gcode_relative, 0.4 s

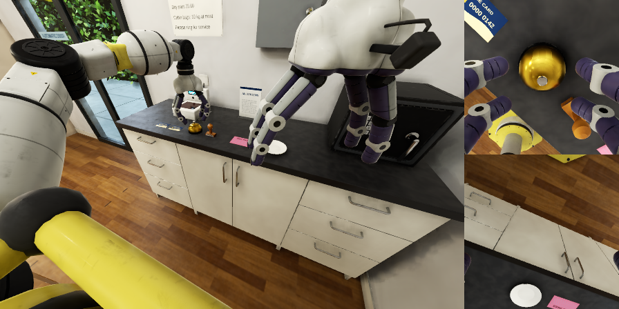R 467 -1 1218, 0 0 -100, -45 89 0, 202, tips 29 -117 235, 29 116 235, -29 116 235, -29 -116 235. L 849 615 1016, 0 0 -100, 77 -64 0, 85, tips 29 55 234, 29 -55 235, -29 -55 235, -29 55 235. Camera 149 35 1410, 72 33 -61, 42 -91 0

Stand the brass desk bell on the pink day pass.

T2 G91 G1 X-0.1 Y0.0 Z-45.1 A0.0 B0.0 C0.0 S85.5
